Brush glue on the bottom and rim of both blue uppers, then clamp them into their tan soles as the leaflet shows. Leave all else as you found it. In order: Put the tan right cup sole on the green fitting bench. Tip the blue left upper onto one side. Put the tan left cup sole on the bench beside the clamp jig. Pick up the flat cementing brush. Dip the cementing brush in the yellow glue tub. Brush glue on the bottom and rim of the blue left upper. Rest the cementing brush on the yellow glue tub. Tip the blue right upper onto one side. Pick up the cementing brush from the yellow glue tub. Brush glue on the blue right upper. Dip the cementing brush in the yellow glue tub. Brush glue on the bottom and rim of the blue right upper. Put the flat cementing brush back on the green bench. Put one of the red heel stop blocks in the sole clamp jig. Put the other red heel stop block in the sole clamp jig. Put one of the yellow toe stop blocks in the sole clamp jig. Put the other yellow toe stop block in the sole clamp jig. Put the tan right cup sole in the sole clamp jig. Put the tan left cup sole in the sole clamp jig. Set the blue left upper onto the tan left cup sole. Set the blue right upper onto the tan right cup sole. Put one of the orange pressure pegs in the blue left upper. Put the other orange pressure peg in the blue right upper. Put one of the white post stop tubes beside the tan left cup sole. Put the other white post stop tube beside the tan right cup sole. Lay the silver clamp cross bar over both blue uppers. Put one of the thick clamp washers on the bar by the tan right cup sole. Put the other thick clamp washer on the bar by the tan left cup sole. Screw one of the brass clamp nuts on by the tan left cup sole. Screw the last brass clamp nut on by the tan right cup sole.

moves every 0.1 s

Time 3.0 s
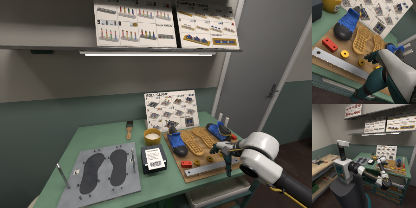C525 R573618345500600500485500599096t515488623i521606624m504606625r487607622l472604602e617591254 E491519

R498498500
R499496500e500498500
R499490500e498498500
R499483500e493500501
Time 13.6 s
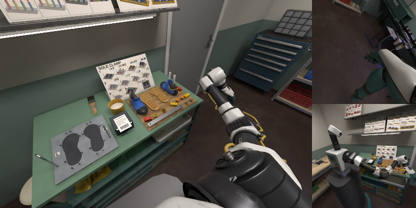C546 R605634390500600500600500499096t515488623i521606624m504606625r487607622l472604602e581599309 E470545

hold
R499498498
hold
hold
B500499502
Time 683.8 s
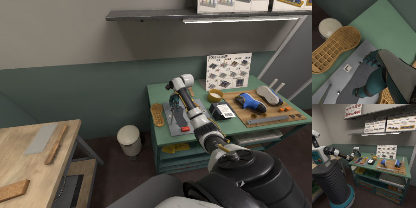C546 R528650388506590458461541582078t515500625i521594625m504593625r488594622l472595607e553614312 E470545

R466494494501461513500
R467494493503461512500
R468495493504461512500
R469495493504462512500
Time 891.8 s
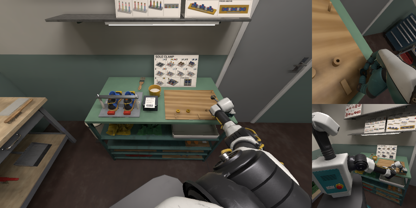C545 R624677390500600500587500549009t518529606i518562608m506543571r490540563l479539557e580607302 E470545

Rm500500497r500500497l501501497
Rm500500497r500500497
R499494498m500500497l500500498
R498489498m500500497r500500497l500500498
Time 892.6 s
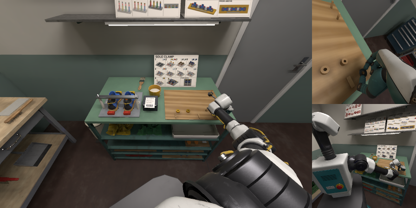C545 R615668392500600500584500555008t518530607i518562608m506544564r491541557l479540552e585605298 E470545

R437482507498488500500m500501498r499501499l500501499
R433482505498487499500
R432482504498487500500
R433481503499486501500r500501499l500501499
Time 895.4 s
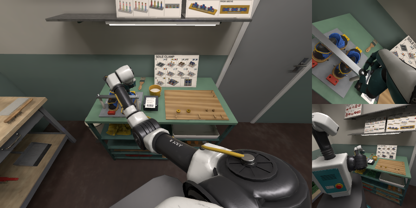C545 R452625402500600500483500599009t518530607i518562608m506545563r490542556l478542551e489601309 E470545

hold
hold
hold
R500499499
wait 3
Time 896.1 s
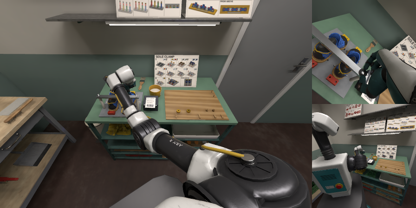C545 R452626402500600500483500599009t518530607i518562608m506545563r490542556l478542551e489602309 E470545

B502502500
B507510500
B515520500
B523530500
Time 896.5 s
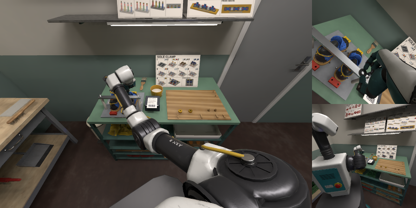C545 R450625402499600500483499599009t518530607i518562608m506545563r490542556l478542551e488601309 E470545

B529538500
B534544500
B538548499
B539549499
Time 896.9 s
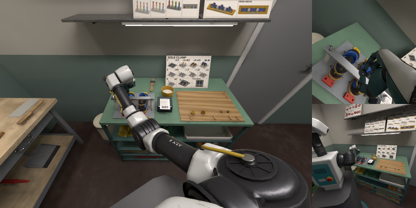C545 R452625402500600500483500599009t518530607i518562608m506545563r490542556l478542551e492601309 E470545

B537548500
B534545500
B530539500
B525531500
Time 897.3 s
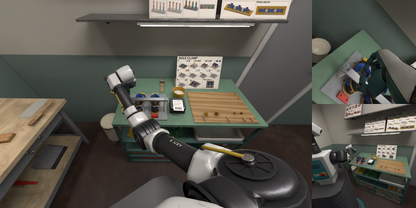C545 R453626402500600500483500599009t518530607i518562608m506545563r490542556l478542551e493602309 E470545

B518523500
B509512500
hold
hold
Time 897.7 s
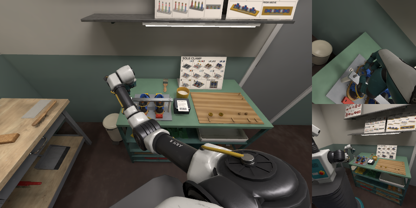C545 R453625401500600500483500599009t518530607i518562608m506545563r490542556l478542551e491602308 E470545

hold
hold
hold
hold
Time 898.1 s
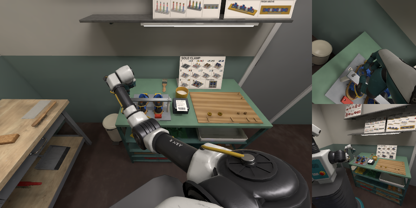C545 R452626402500600500483500599009t518530607i518562608m506545563r490542556l478542551e489601309 E470545

hold
hold
hold
hold
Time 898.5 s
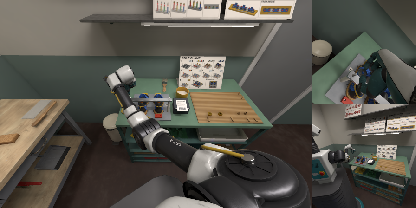C545 R452625402500600500483500599009t518530607i518562608m506545563r490542556l478542551e489602309 E470545

R499506503
R499513506
R499511505
hold
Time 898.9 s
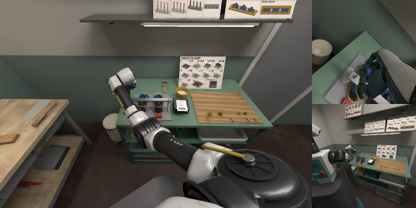C545 R452630404500600500483500599009t518530607i518562608m506545563r490542556l478542551e490601310 E470545

hold
hold
hold
R501506498500501501500
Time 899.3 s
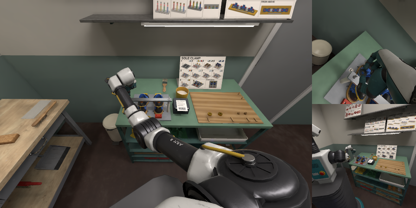C545 R452630404499600500483500599009t518530607i518562608m506545563r490542556l478542551e490601310 E470545

R502514498499501503500
R502517498
R501512499
R500505498500500501500
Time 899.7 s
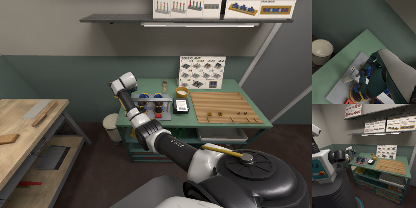C545 R453636404497600499484501599009t518530607i518562608m506545563r490542556l478542551e491603309 E470545

hold
R500498498t498503498r500501500
hold
hold
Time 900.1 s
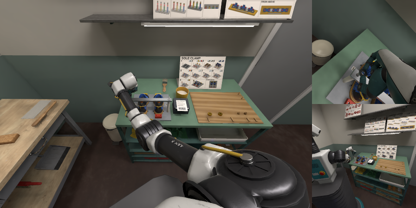C545 R453636404496600499484500599009t516530607i518563609m506545563r490543556l478542551e492604309 E470545

R499500499
R499502499
R499503498
R500503498
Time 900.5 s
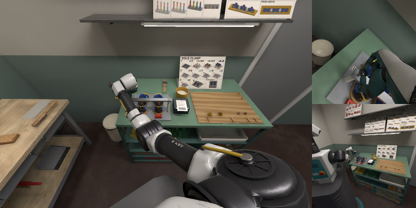C545 R453638404496600499484500599008t516530607i518563609m506545563r490543556l478542551e492604309 E470545

R500504498
R500505498
R500506498
R500505498
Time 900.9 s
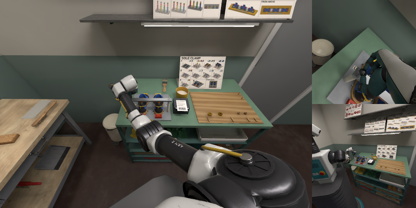C545 R453641404496600499484501599008t516530607i518563609m506545563r490543556l478542551e492605309 E470545

R500504498
R500503498
R500504498
R500504498
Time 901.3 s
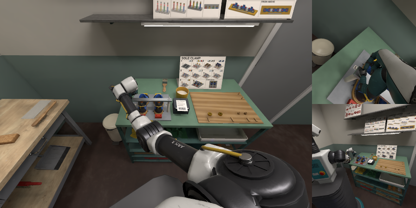C545 R453643404496600499484500599008t516530607i518563609m506545563r490543556l478542551e492605308 E470545

R500503498
Rt501503498
hold
R500498499
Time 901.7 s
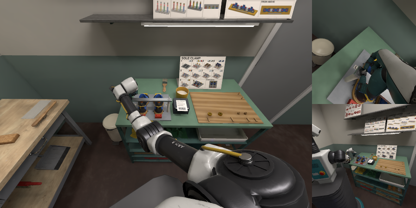C545 R453643404496600499484500599008t517530607i518563608m506545563r490543556l478542551e493605308 E470545

hold
hold
R499498498
hold
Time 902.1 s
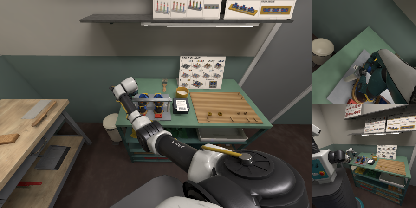C545 R453643404496600499484500599008t517530607i518563608m506545563r490543556l478542551e493605309 E470545

hold
Rt500502499
Rt500501499i500498499
Rt500499500i500501500
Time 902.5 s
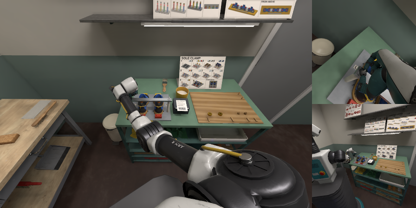C545 R452643404496600499484500599008t517530607i518563608m506545563r490543556l478542551e492605308 E470545

Rt500497500i500503500
Rt500495500i500505500
Rt499492500i499509500m500499504r500499502l500498503
Ri499507499m500498507r500498506l500499503
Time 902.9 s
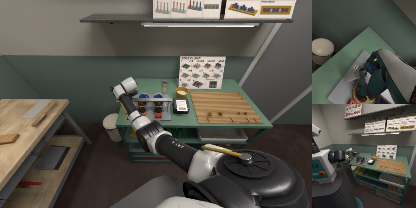C545 R452643404496600499484501599018t516523607i517570608m506544565r490542557l478541552e492605308 E470545

Rm500498507r500499505l501498506
R500496499t500499500m500500506r500499503l500500504
R501486499m500501505r500500502l500500503
R503473499r500500502l500500502
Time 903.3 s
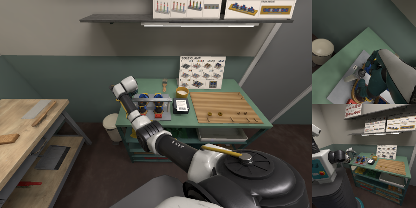C545 R453640404496600499484500599021t516521607i517572607m506543573r490541562l478540557e492605308 E470545

R520472500499503498500r500500502
R542481502497507495500r500500502
R558493503496510494500r500500502l500500501
R562498502496511494500
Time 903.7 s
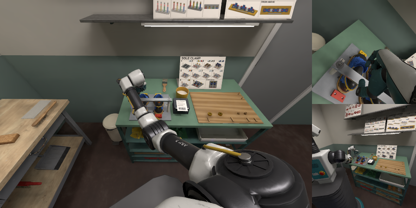C545 R471634405502600495495505600022t516521607i517572607m506543574r490541565l478540559e498607311 E470545

R563501500496511494500
R563501498497511494500r500499501l501499501
R563503496498511495500
R563504495499511495500
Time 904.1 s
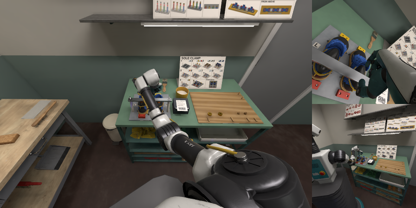C545 R498636404508599491511508599022t516521607i517572607m506543574r490540566l479539560e511612313 E470545

R563505494501511495500
R562507493502510495500
R561509493503510495500
R561510493505510495500
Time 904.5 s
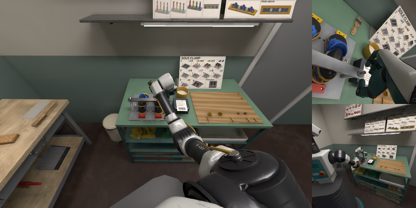C545 R524640402513599493526503596022t516521607i517572607m506543574r490540566l479539560e529618310 E470545

R562511492506510496500
R562512491507510497500
R562514491508511498500
R560515491508511498500
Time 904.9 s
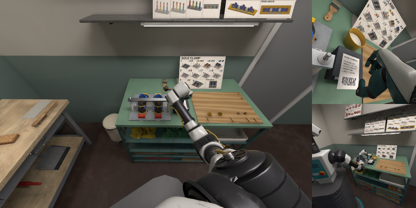C545 R550646400517599501541493591022t516521607i517572607m506543574r490540566l479539560e552622303 E470545

R560516491507510500500
R560517492506510501500
R561517493503509503500
R562517494501509505500
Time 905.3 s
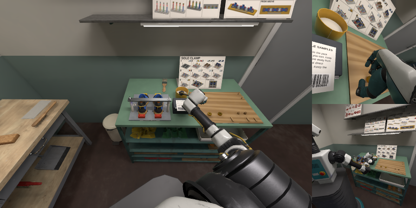C545 R575654397514599505553488584022t516521607i517572607m506543574r490540566l479539560e574616296 E470545

R562514495499508508500
R560510495497508509500
R552503497497507508500
R539499498498506507500
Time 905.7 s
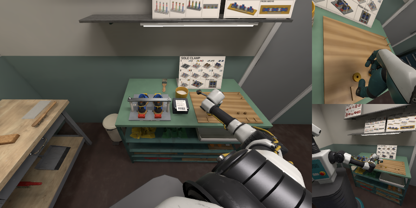C545 R598658396502600501563498578022t516521607i517572607m506543574r490540566l479539560e590602295 E470545

R522497498
R508497498500501501500
hold
hold
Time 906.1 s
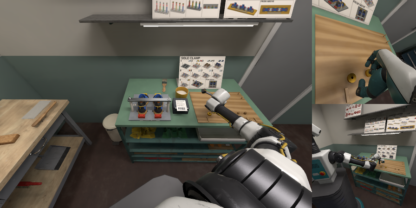C545 R602658395500600500564500577022t516521607i517572607m506543574r490540566l479539560e593597295 E470545

hold
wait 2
R498499500
hold
hold
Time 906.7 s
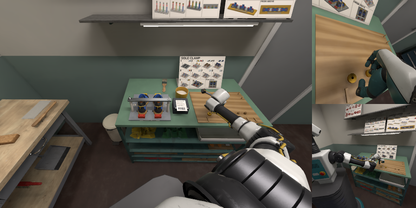C545 R602658396500600500564500577022t516521607i517572607m506543574r490540566l479539560e593598295 E470545

hold
R499512498500501500500t500497500i499503500
R499525497
R498532497
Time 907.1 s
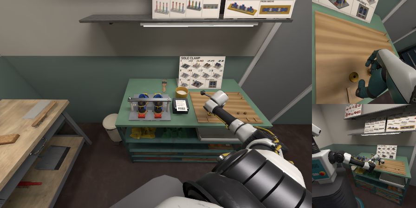C545 R602664395500600500565500576025t516519607i516574607m506543574r490540566l479539560e589602295 E470545

R499531498i500501500
R499528498
R499524499
R499513499
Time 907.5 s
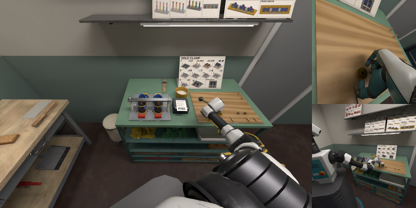C545 R602676395500600500565500576026t516518607i516575607m506543574r490540566l479539560e581610296 E470545

hold
R500500498500501500500
Rt500499500
hold
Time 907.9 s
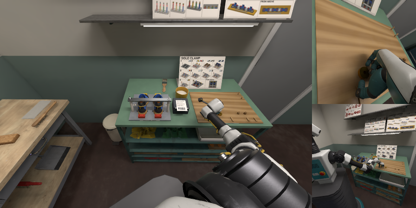C545 R602677395500600500565500576026t516519606i516575607m506543574r490540566l479539560e580611297 E470545

R499500499t501504500i501495500
hold
Ri501495500
Ri500495500
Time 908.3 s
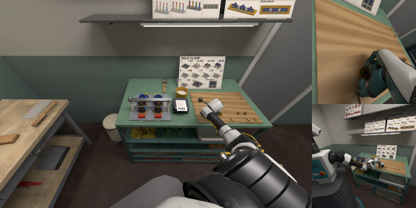C545 R602677395500600500565500576020t517522606i517570607m506543574r490540566l479539560e580611297 E470545

Rt500502500i500495500
Rt499498500i500495500
Rt499500500i500499499
Rt500503500i501497499m500500499r500500499l500500498
